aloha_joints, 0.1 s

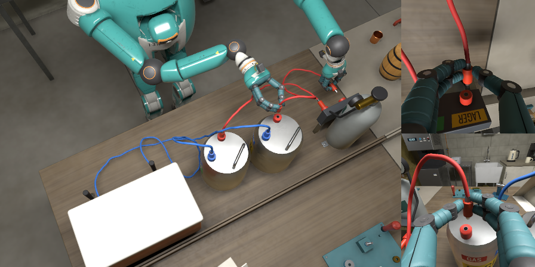R joints 82 -4 -48 68 -18 -72 157, 633 192 1138, 98 13 -14, 14 -99 0, 9, tips 0 -14 145, 12 11 146, -12 13 147. L joints 77 66 -63 57 77 -84 -84, 586 505 964, 13 20 -97, 1 98 20, 9, tips 0 14 145, 12 -11 147, -12 -14 147. Torso joints 483. Base. Camera 1000 -267 2164, -35 17 -92, 45 89 0
[1.351, 1.160, -1.106, 0.998, 1.351, -1.464, -1.461, 0.07, 0.000, 0.014, 0.145, 0.012, -0.011, 0.147, -0.012, -0.014, 0.147, 1.426, -0.076, -0.831, 1.182, -0.315, -1.253, 2.745, 0.07, 0.000, -0.014, 0.145, 0.012, 0.011, 0.146, -0.012, 0.013, 0.147, 0.483, 0.000, 0.000, 0.000]

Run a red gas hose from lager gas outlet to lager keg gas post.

[1.362, 1.126, -1.107, 0.936, 1.346, -1.446, -1.513, 0.00, 0.000, -0.012, 0.132, 0.012, 0.009, 0.137, -0.012, 0.007, 0.138, 1.411, -0.098, -0.840, 1.137, -0.350, -1.223, 2.755, 0.00, 0.000, 0.010, 0.133, 0.012, -0.007, 0.138, -0.012, -0.009, 0.137, 0.484, 0.000, 0.000, 0.000]
